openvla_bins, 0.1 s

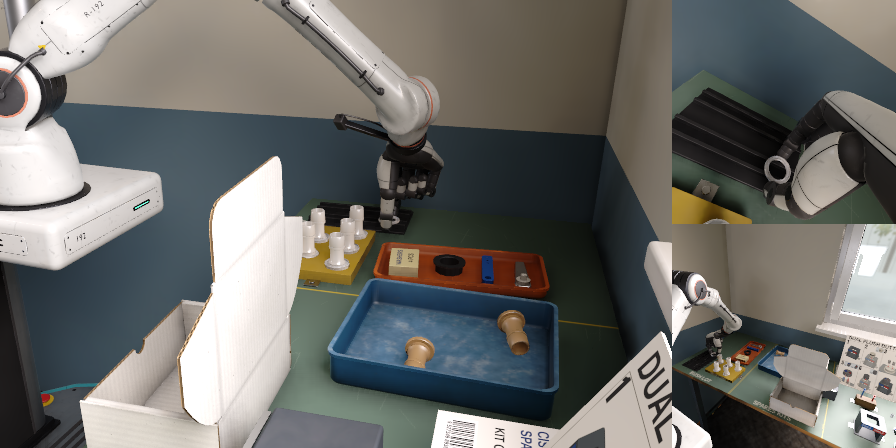R 108 -17 1292, -11 90 42, 30 -38 88, 21, tips 21 34 177, 22 92 178, 9 61 94, -14 58 83, -30 58 76. Base. Camera 478, 0 -93 -36

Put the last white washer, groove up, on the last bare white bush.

127 124 126 127 130 130 11 128 128 128 128 128 128 128 128 128 128 128 128 128 128 128 128 128 128
